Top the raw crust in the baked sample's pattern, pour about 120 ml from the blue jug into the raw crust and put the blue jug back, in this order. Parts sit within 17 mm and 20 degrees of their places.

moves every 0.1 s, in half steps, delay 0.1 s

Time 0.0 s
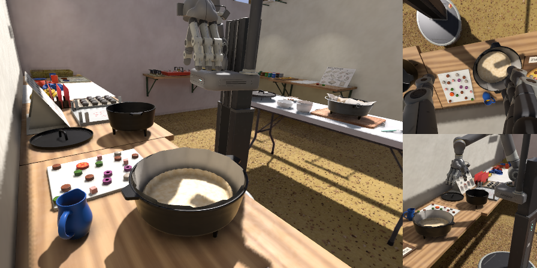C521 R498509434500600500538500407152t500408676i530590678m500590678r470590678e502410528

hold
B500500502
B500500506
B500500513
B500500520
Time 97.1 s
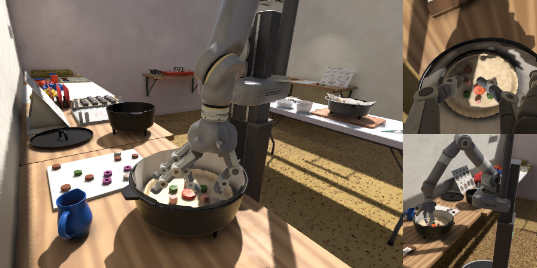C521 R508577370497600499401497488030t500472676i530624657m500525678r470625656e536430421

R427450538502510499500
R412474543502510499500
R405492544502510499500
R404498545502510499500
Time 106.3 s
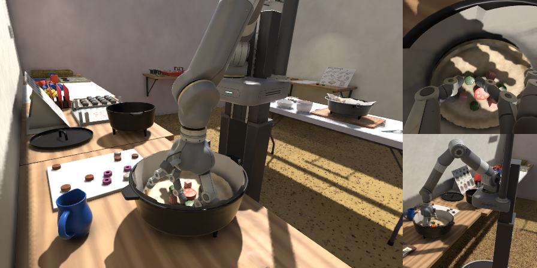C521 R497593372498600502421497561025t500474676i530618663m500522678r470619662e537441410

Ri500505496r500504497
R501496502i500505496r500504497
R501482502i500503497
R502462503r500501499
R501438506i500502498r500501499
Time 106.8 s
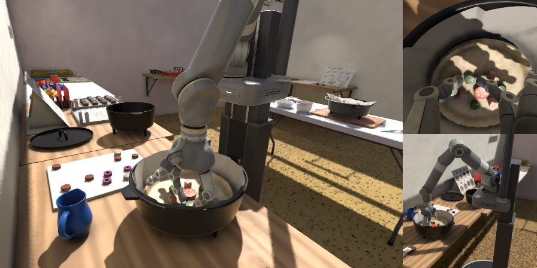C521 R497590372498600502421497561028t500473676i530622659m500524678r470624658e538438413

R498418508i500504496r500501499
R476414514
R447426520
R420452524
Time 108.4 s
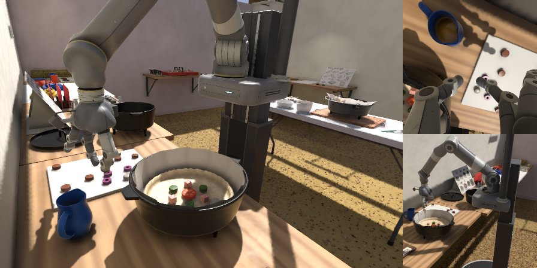C521 R428579391499600502422498562028t500473676i530621660m500524678r470625657e494444418

R409546526
R417544524
R427538520
R443530516499502503500
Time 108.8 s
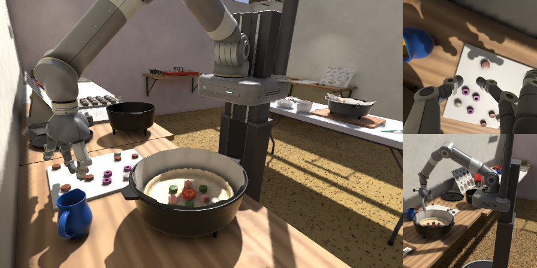C521 R411588396500600501422499562028t500473676i530621660m500524678r470625657e482453418

R458520512
R476512506
R490506503
hold
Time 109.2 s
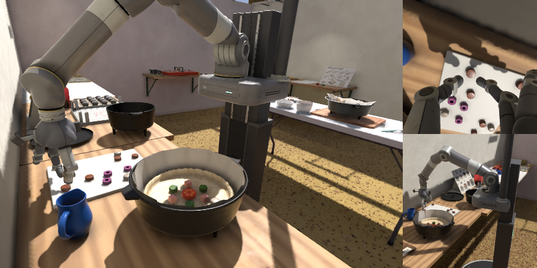C521 R401593399499600501422498563028t500473676i530621660m500524678r470625657e475460419

hold
R500498500
hold
R500504500
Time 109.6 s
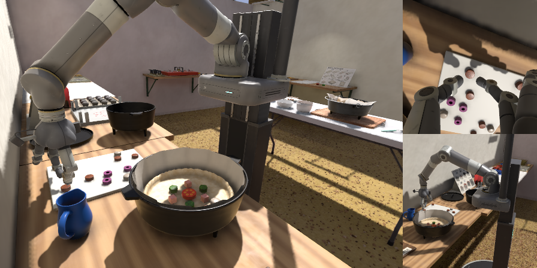C521 R401593399498600501422498563028t500473676i530621660m500524678r470625657e475460419

R498526501499500498500
R498546501
R497542502
R499522498
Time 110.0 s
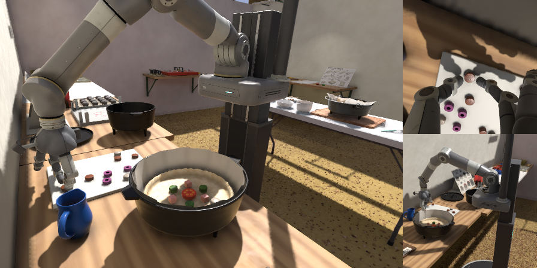C521 R401601399499600501422499563028t500473676i530621660m500524678r470625657e472466419

R502508499
hold
hold
Rt500504501i500503497m500495500
hold
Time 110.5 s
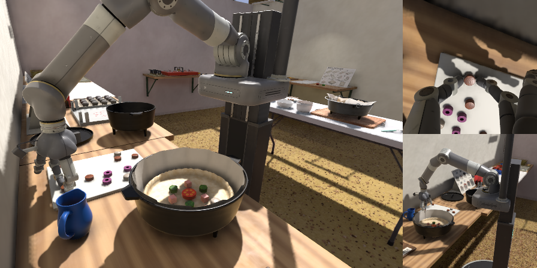C521 R401602399499600501422499563027t500474675i530621660m500524678r470625657e472466419

Rm500495500
Rt500501500m500498500
R499504503i500503497m500498499r500498502
Ri500503498r500497503
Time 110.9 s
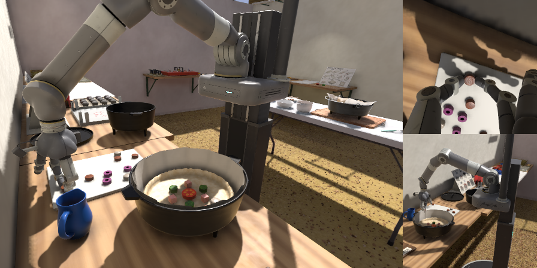C521 R401601399499600500422499563022t500476676i530620661m500521679r470625657e472466419

hold
R499502503i500502498m500499499r500499501
R499494503
R501484502i500498502
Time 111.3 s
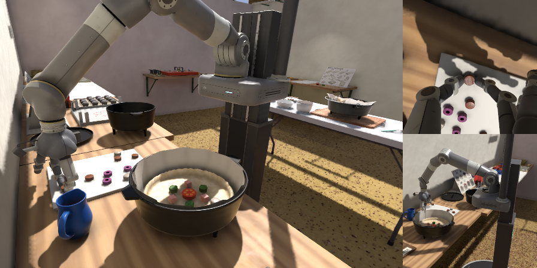C521 R401601399499600500422499563022t500475676i530622659m500521678r470622659e472466419

R506466499t500502499m500499500
R517446497500502500500
R536434494500504500500i500501499
R562434493500506500500t500501500e562436493
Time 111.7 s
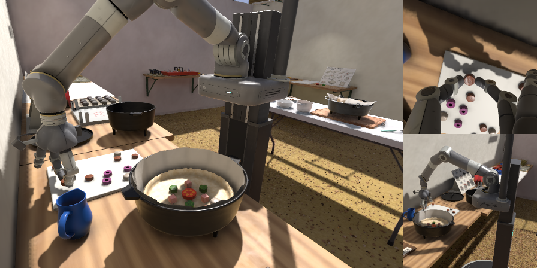C521 R403592399499600500423499564022t500476676i530620661m500521678r470622659e477456420

R582440491502506499500e574434493
R591444490502506499500
R594450491502506499500
R595454490502508499500i500502498
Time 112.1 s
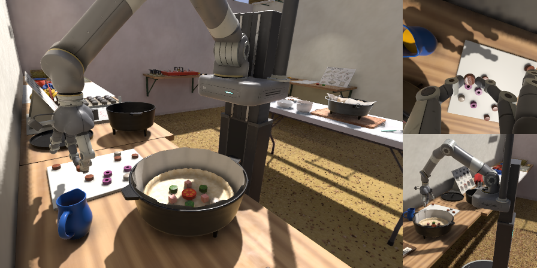C521 R421579397499600500426499567022t500476676i530620661m500521678r470622659e494442420

R599462488502508499500
R601468487502506499500
R602474489502506499500
R602480489502508499500
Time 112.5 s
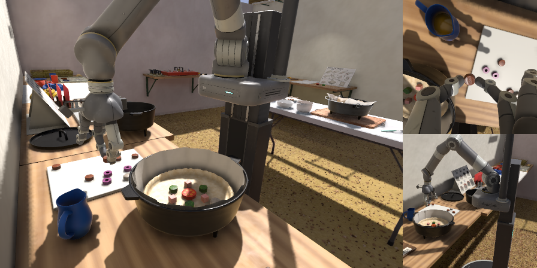C521 R443571394498600500430499571022t500476676i530618663m500521678r470622659e510431423

R603486488502508499500
R605490487502506499500
R605494487502506499500
R606498489502508499500
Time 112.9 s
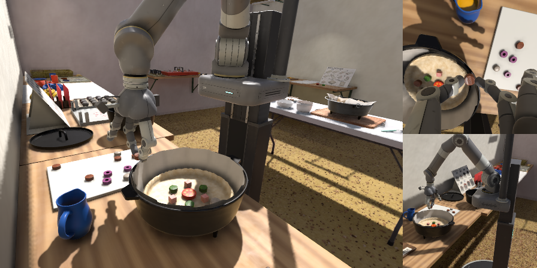C521 R466568392498600501434498575022t500476676i530618663m500521678r470622659e526425426

R603500488502508499500
R603500488502506499500
R604500490500506500500
R606502489500508500500
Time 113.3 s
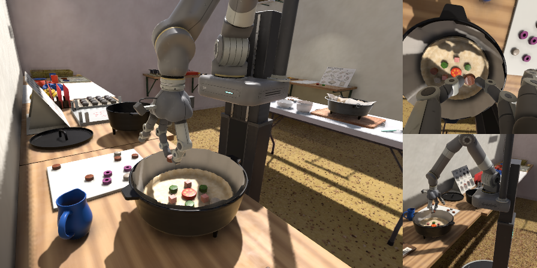C521 R489568389498600502438497579022t500476676i530618663m500521678r470622659e540422430

R599506488502506499500
R590514489501506497500
R573516491499506498500
R553516496
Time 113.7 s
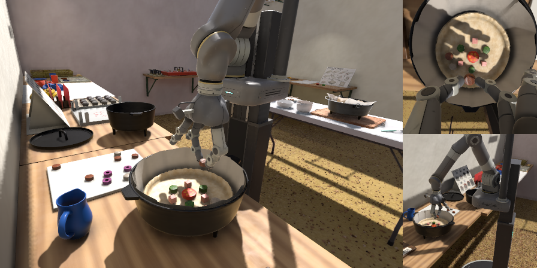C521 R508570387498600502442497582022t500476676i530618663m500521678r470622659e549422432

R535512497500502500500
R517508497
R506504499
hold
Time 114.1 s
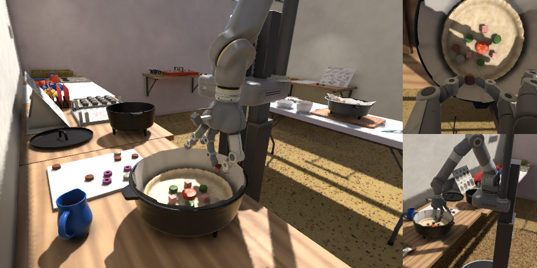C521 R517572386498600502444497583022t500476676i530618663m500521678r470622659e554424432

hold
hold
R502530499
R502562499
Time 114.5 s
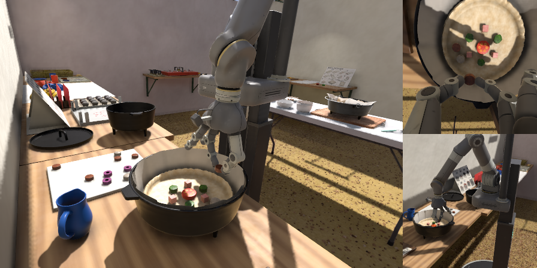C521 R517572386498600502444497583022t500476676i530618663m500521678r470622659e554424432

R499578498
R500576500
R499558503
R499536503
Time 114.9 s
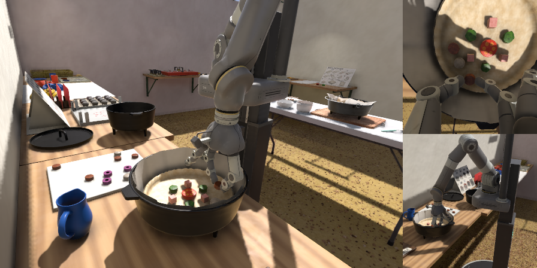C521 R517590386498600503444496583022t500476676i530618663m500521678r470622659e550434419

R500516500
hold
hold
hold
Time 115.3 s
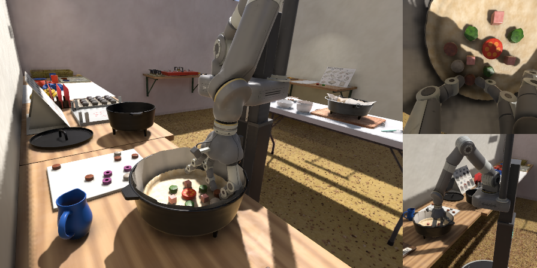C521 R517593386498600502444497583022t500476676i530618663m500521678r470622659e550436417

Ri500502498m500499500
Ri500501500m500499500
Rt500498500m500502500
Rt500497500i500501499m500503500
Rt500496500m500503500
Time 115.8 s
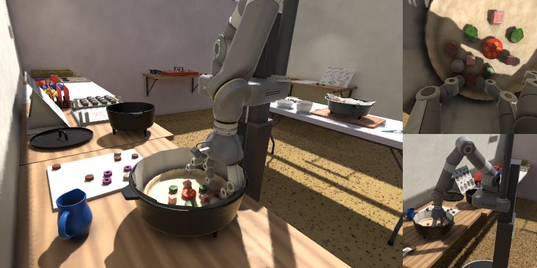C521 R517593386498600502444497583024t500475676i530618663m500522678r470622659e550435417

hold
hold
hold
R498490501
R497472499
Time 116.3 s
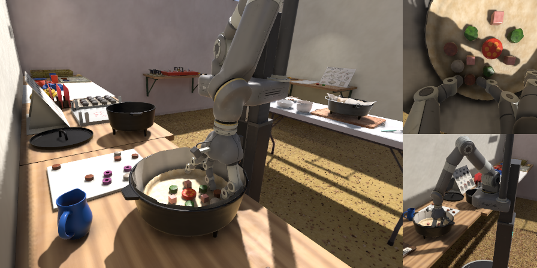C521 R517593386498600502444497583029t500472676i530618663m500525678r470622659e550435417

R496450497i500503498r500501499
R495428498i500505496r500502498
R484414500500498500500i500505496
R468410504502494499500i500504497
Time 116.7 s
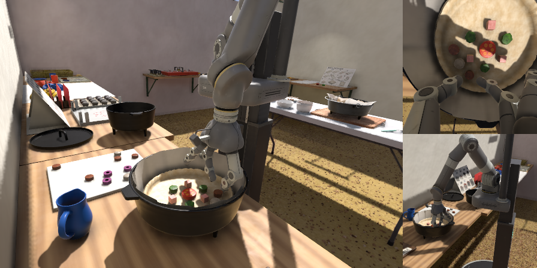C521 R516582386498600502444497583030t500472676i530621661m500525678r470622660e552429424

R445424512502490499500r500504497
R418450521500490500500
R403476527500490500500i500501499
R398492530502490499500r500501499
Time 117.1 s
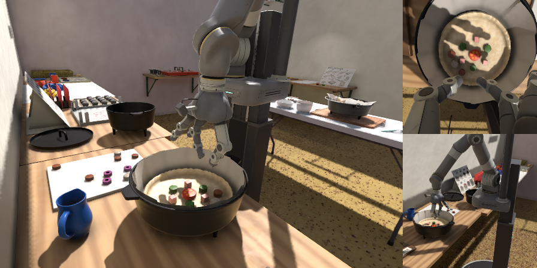C521 R502565389498600502438498579030t500472676i530624658m500525678r470624657e543419434

R398498530500490500500
R398500530500490500500
R398500530501492502500
R398504532501492502500
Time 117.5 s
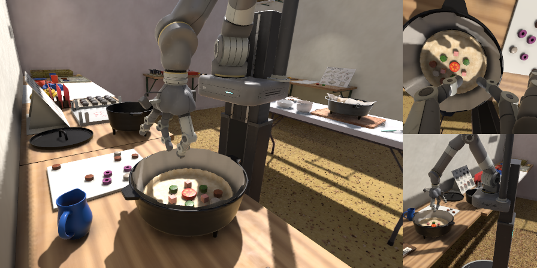C521 R479565396499600502432498573030t500472676i530624657m500525678r470625657e529420432

R402510530500490500500
R402518530500490500500
R401528528498492501500e434530477
R407540527498492501500e429536476
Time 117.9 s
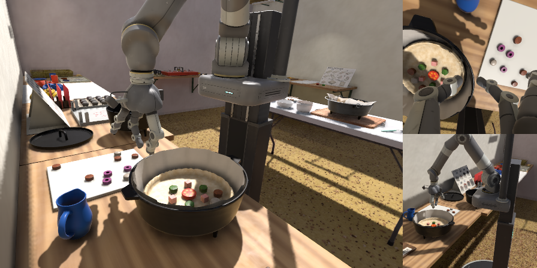C521 R457568402499600502427498568030t500472676i530624657m500525678r470625657e514425428

R412552526499490503500
R419562523499490503500
R428566519498492501500
R441566517498494501500
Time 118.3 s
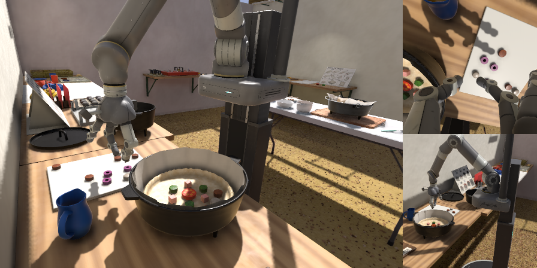C521 R440578407499600502423498563030t500472676i530624657m500525678r470625657e501433424

R455558514498494501500
R468546509498494501500
R481530504
R489516501
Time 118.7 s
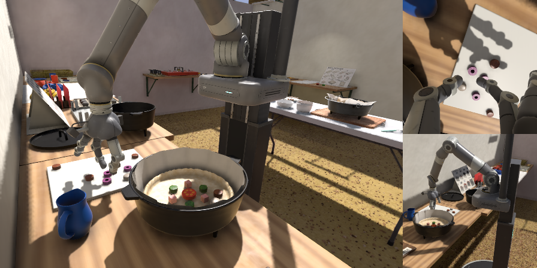C521 R430591410499600501419499559030t500472676i530624657m500525678r470625657e488443422

R497506502501500502500
hold
hold
hold
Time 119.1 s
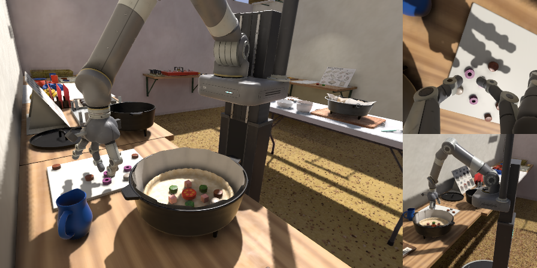C521 R428594410499600501419498559030t500472676i530624657m500525678r470625657e486445422

R498524501t500499500m500502500
R497546499
R497542499
R500524500
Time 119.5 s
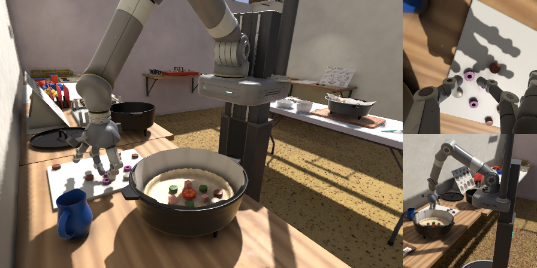C521 R428600410499600501419498559032t500471676i530624657m500526678r470625657e483449420

hold
hold
hold
R500502500t500504500m500495500
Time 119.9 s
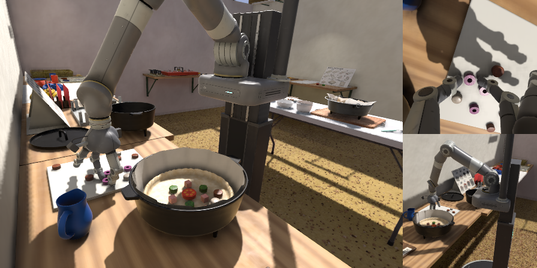C521 R428601410499600501419499559032t500471676i530624657m500527678r470625657e482450420

Rt500505500m500494500
Rm500494500
Rt500505500m500494499
Rt500501500i500499501m500496499r500499501
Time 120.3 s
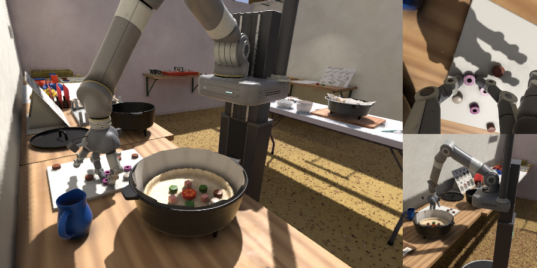C521 R428601410499600501419499559025t500474676i530624657m500523679r470625657e482450420

Ri500497503r500496503
Rt500501499i500495504r500495504
Ri500497503m500498499r500495504
R498498501
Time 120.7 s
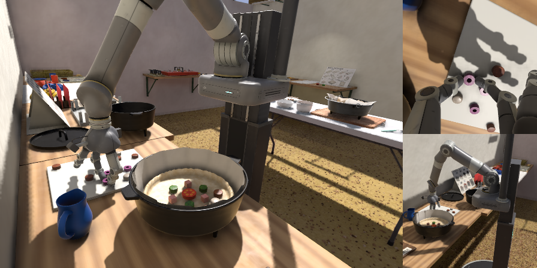C521 R428601410499600501419499559024t500474676i530622659m500521679r470621660e482450420

R498488501i500497502r500497502
R503476501i500499501r500498502
R509456500500498500500
R520438498i500498501
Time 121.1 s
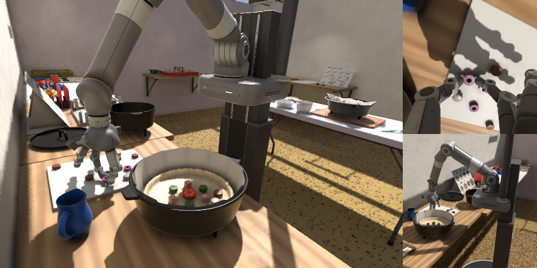C521 R428599410499600501419498559024t500474676i530619662m500521678r470618662e484448421

R539428492500496500500i500500499
R560426489
R573428487502494499500i500499500
R578434488502494499500
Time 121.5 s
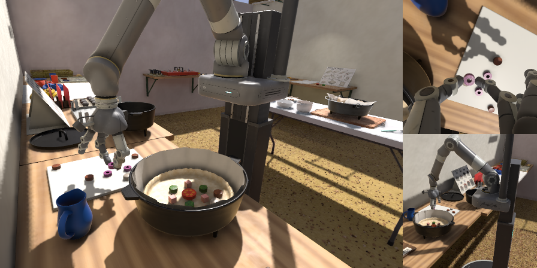C521 R436584409498600500418498557024t500474676i530618662m500521678r470617663e495436425

R584442487502494499500
R590450484502494499500
R594460484502496499500
R596468483502496499500
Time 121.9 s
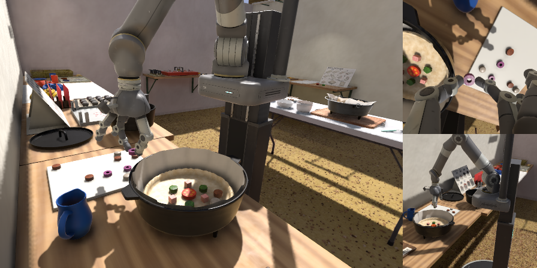C521 R457569406498600501415498553024t500474676i530617663m500521678r470617663e516421432

R598478482502494499500
R600486483500494500500
R602494482500494500500
R600498483502494499500
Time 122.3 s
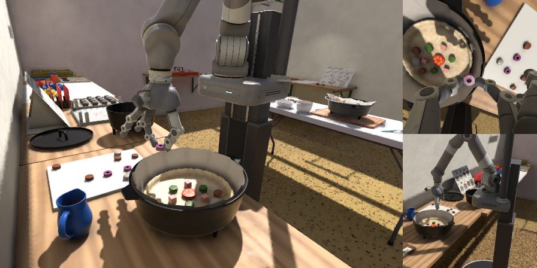C521 R479565402497600501413497550024t500474676i530617663m500521678r470617663e529416438

R600502483502494499500
R600508483
R592516485499496498500
R578524488499494498500
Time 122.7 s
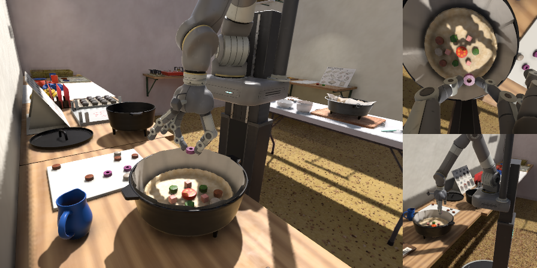C521 R499566399497600502412497547024t500474676i530617663m500521678r470617663e538415440

R555528492
R536526494500498500500
R520518495
R510508497
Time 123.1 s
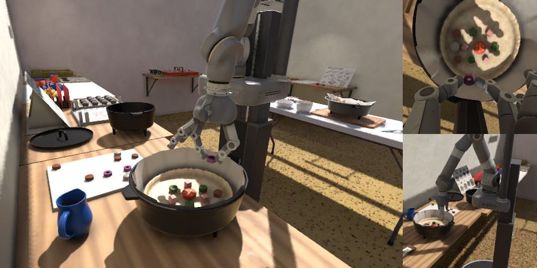C521 R513572397497600502410496544024t500474676i530617663m500521678r470617663e544418437

hold
hold
hold
R498530501
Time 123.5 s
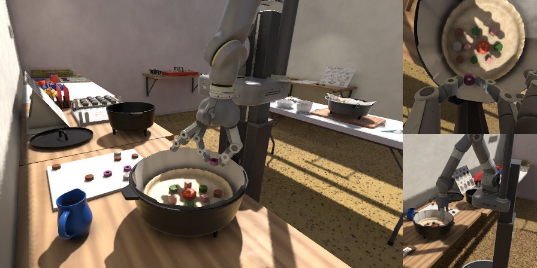C521 R513573396497600501410497544024t500474676i530617663m500521678r470617663e544418436

R497562502
R497578499
R500576500
R501558502
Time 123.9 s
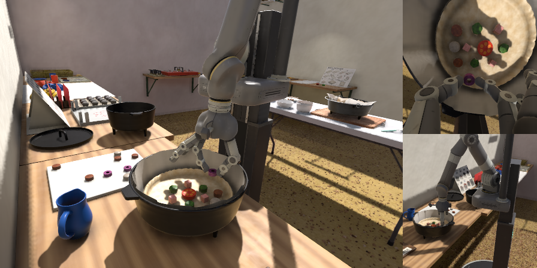C521 R513586396497600502410497544024t500474676i530617663m500521678r470617663e539427424

R500534500
R500514500
hold
hold
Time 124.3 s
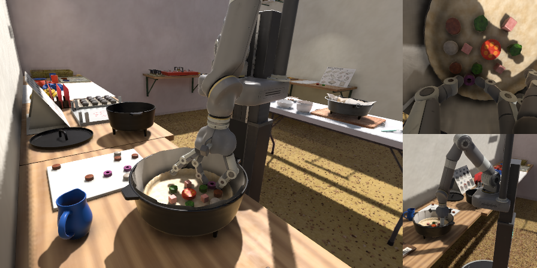C521 R513593396497600501410497544024t500474676i530617663m500521678r470617663e536430420

R500500500
hold
Rt500501500m500499500
Rt500499500m500501500
Rt500497500m500502500
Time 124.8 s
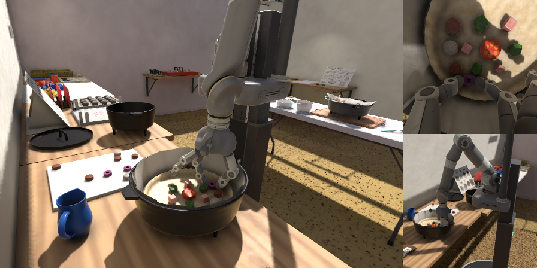C521 R513593396497600501410497544024t500474676i530617663m500521678r470617663e536430420

Rt500496500m500503500
Rt500497500
hold
hold
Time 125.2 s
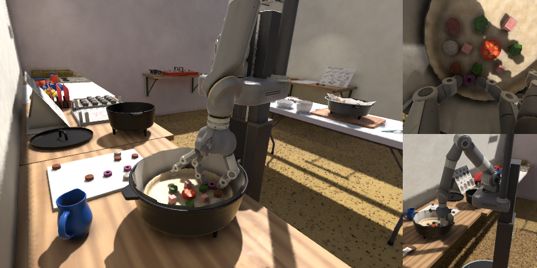C521 R513593396497600501410497544031t500470676i530617663m500525679r470617663e536430420

R500496500
R499482498
R496460497t500501500i500504498m500502500r500503497
R495434496i500505496r500505496
R490418499500498500500i500506496r500506495
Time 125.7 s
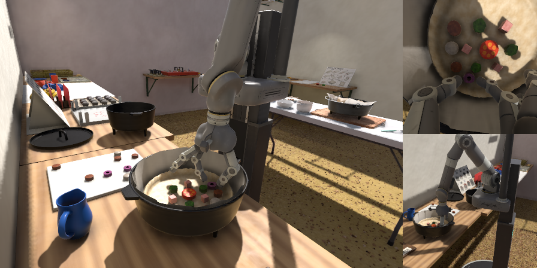C521 R513588396497600501410497544031t500470676i530618662m500525679r470618663e538427423

R468416513502496499500i500504497
R443426529502496499500r500502498
R422452546500494500500i500501499
R410478557500494500500r500501499
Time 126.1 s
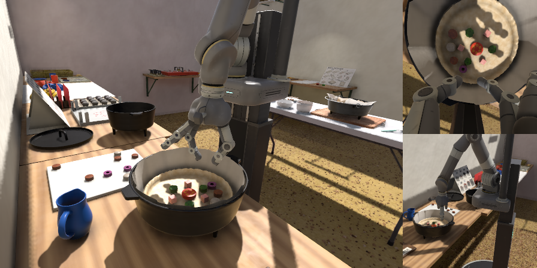C521 R506571399498600501409497542032t500471676i530624657m500527679r470623658e539417438

R408496561502494499500r500501499
R408502561i500503497
R409506562501496502500
R409512562501494502500
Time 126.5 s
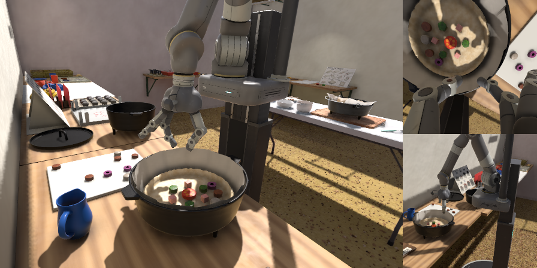C521 R486568411498600501408498538032t500471676i530622659m500527679r470624657e526414442

R408518561500494500500
R409524558500494500500
R410530557501494502500
R412534556501494502500
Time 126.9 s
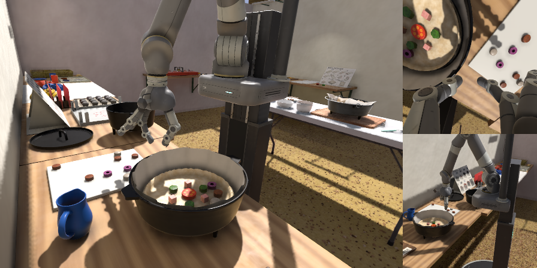C521 R464573426499600501406499533032t500471676i530622659m500527679r470624657e506417443

R414538555500494500500
R413542553500496500500
R413544553499496503500e416540510
R416546551499494503500e418542514
